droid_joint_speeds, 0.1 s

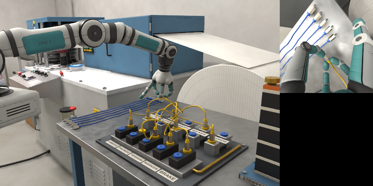R joints 22 74 35 16 71 88, 782 -222 850, 11 23 -97, -41 -88 -25, 21, tips 0 -18 132, 100 -33 139, 12 14 132, -12 14 132, -97 -31 142. Torso joints 654. Base. Camera -289 -756 1189, 82 50 -26, 51 -86 -3

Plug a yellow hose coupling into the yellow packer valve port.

[0.00, 0.00, 0.00, 0.00, 0.00, 0.00, 0.96, 0.000, 0.000, 0.000, -0.031, 0.007, 0.012, 0.000, 0.000, 0.000, 0.000, 0.000, 0.000, 0.000, 0.000, 0.000, 0.000, 0.000, 0.000, 0.00]
